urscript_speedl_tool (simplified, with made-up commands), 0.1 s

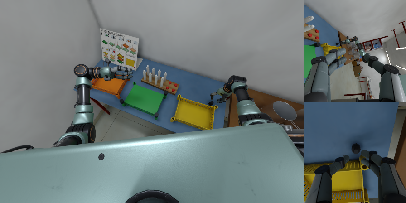R 520 740 391, -1 100 0, 92 1 -40, 28, tips 0 -23 145, 12 22 146, -12 22 146. L -128 433 399, 99 9 10, 11 -94 -32, 44, tips 0 31 146, 12 -30 147, -12 -30 146. Base. Camera 828, 0 89 45, 100 0 0

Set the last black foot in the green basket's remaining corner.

right: speedl(in_tool([0.000, 0.000, 0.000, 0.00, 0.00, 0.00]), a=5)
right: rq_move(199)
right: set_thumb([0.000, 0.000, 0.000])
right: set_index([0.000, 0.000, 0.000])
right: set_middle([0.000, 0.000, 0.000])
left: speedl(in_tool([0.002, 0.080, -0.020, -0.23, 0.01, -0.70]), a=5)
left: rq_move(167)
left: set_thumb([0.000, 0.000, 0.000])
left: set_index([0.000, 0.000, 0.000])
left: set_middle([0.000, 0.000, 0.000])
set_base([0.000, 0.000, 0.00])
